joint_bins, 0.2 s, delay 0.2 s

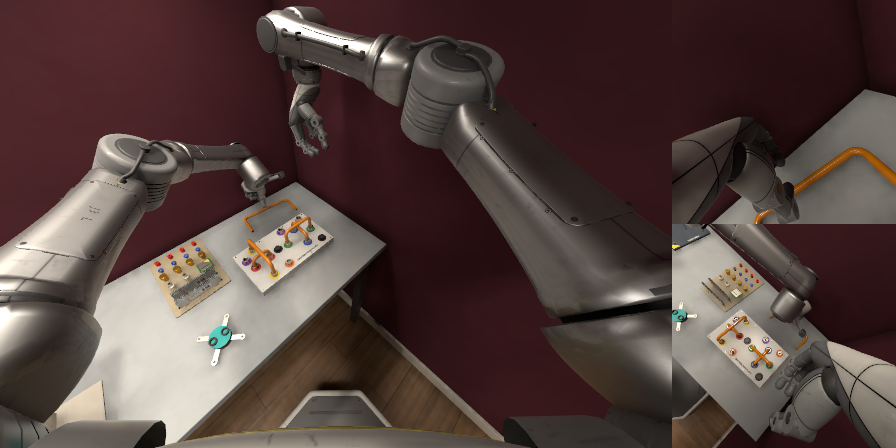R joints 104 14 -76 46 105 -97 1, 687 44 1157, -41 -47 -78, 43 65 -62, 30, tips 15 28 134, 26 74 136, 7 74 136, -11 43 71. L joints 82 36 -112 43 -102 46 -100, 823 302 844, 0 0 -100, -79 -61 0, 13, tips 16 -30 122, 18 -71 124, 7 -47 80, -11 -43 71. Torso joints 757. Base. Camera 138 1 1455, 68 -1 -74, -1 -100 0

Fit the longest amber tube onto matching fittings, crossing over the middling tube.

128 128 128 128 128 128 128 74 128 128 128 128 128 128 128 128 128 128 128 128 123 121 128 121 127 127 131 31 128 128 128 128 128 128 128 128 128 128 128 128 128 128 128 128
